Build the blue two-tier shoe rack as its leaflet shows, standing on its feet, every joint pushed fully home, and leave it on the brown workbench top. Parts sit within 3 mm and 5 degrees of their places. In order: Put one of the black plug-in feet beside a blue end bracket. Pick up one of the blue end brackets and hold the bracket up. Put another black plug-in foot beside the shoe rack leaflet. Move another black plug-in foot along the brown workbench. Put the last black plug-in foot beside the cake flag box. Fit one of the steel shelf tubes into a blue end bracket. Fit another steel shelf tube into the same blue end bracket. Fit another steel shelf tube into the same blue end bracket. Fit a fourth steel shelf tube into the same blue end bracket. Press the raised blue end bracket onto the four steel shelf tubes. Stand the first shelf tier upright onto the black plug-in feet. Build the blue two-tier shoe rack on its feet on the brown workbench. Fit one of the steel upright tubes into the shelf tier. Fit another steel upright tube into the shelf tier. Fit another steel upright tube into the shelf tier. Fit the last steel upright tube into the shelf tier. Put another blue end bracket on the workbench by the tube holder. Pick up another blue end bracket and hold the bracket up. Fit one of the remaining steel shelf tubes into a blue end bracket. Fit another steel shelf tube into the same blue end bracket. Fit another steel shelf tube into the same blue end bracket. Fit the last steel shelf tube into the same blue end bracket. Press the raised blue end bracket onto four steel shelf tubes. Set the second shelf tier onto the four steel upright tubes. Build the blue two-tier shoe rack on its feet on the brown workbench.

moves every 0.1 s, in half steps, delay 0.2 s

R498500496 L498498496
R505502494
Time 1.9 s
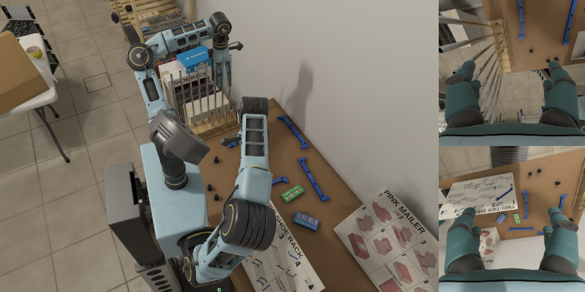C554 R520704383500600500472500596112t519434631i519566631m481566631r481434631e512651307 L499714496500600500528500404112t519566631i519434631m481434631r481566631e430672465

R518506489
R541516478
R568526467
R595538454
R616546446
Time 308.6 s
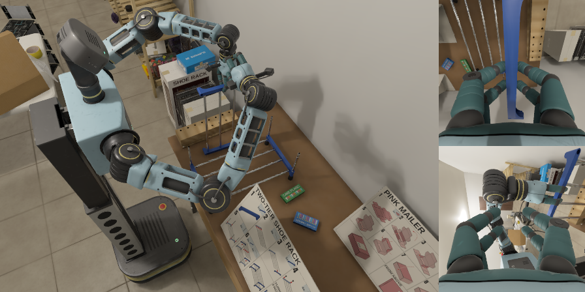C554 R509666448469526591521596480034t518475631i519525631m481525631r481475631e495705353 L506717481500600498464502593011t519513630i519486631m481486631r481514630e433665507

L496500503
L496498503
hold
hold
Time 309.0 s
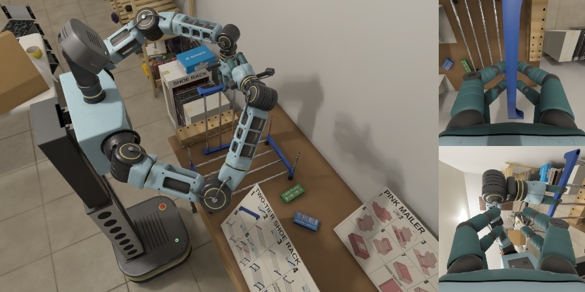C554 R509667449469526591521596480034t518475631i519525631m481525631r481475631e495705354 L506717481500600498464501593011t519513630i519486631m481486631r481514630e433665507

hold
Rt500488500i500512500m500512500r500488500 Lt500487494i500520490m500520490r500481491
Rt500476500i500524500m500524500r500476500 Lt500499500i500499500m500501500r500500499
Rt500475500i500526500m500526500r500474500 Lt500502500i500498500m500498500r500502500
Lt500504500i500496500m500496500r500504500
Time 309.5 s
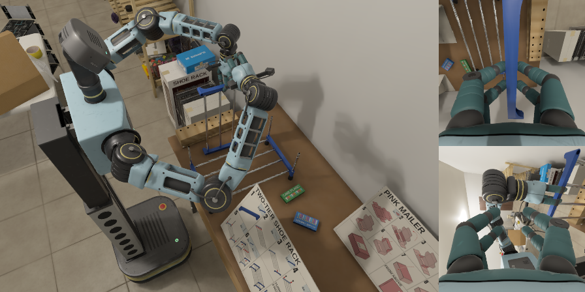C554 R509666449469526591521596480046t518468631i519530631m481530631r481470632e494705353 L506717481500600498464501593012t519514630i519486631m481486631r481514630e433665507

Rr500490499 Lt500509500i500491500m500490500r500509501
Lt500510501i500491500m500490500r500509501
Lt500506501i500494500m500493500r500506501
Lm500498500
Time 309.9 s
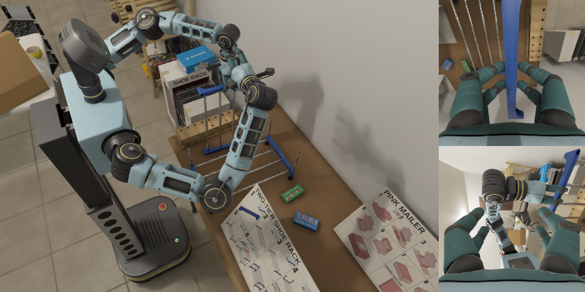C554 R509666449469526591521596480088t518447631i519552631m481552631r481448631e494705353 L506717481500600498464501593029t519523630i519477631m481477631r481522631e433665507

R498506504499500502500 L496494500
R501520512499500506500 L496486500
R506542523498498517500 L496472503
R514570536497496530500 L496454504
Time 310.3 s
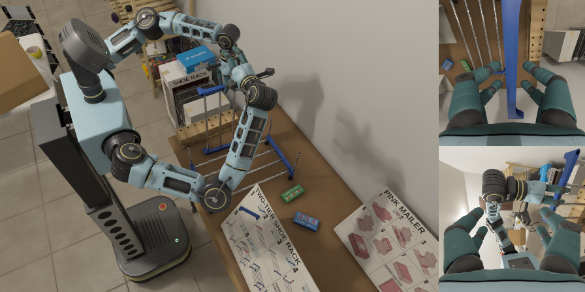C554 R509667449468526591520596480089t518447631i519552631m481553631r481447631e494706353 L506716481500600498464501593034t519525631i519475631m481475631r481524631e433664507

R519598547493494546500 L495438515
R524622556491494558500 L492430534
R521638557487496567500 L490434557502500501500
R516648553482498572500 L485444575503498499500
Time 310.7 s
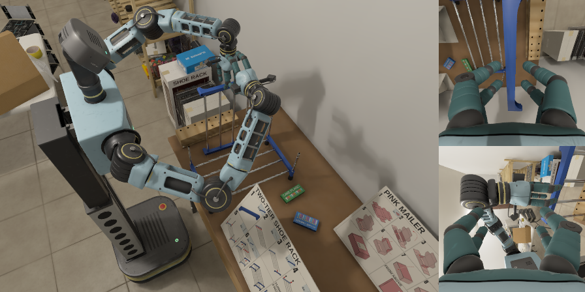C554 R513681456460520590499597478089t518447631i519552631m481553631r481447631e494712357 L506707483500600498464501593034t519525631i519475631m481475631r481524631e432662506

R511650546477502573500 L484460577
R506652538474504574500 L486476569
R499654533474506574500 L489488548502500501500
R495658529473506573500 L491494527
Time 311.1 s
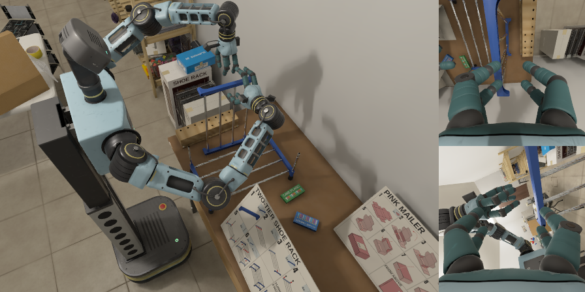C554 R515705464453512588461586468089t518447631i519552631m481553631r481447631e491722362 L504700495500600499463501593034t519525631i519475631m481475631r481524631e430660509

R493660523474508572500 L495498511
R488662519472508571500
R482664518472510571500
R477666515472512571500
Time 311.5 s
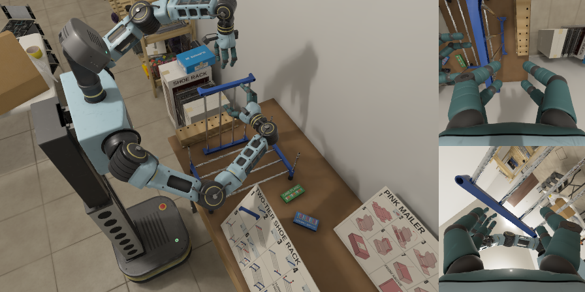C554 R515731468453505588429557459089t518447631i519552631m481553631r481447631e486731365 L504699498499600500464500593034t519525631i519475631m481475631r481524631e429660510

R473658514473514567500
R472644511476516562500
R473618509480514550500
R479588507486512538500
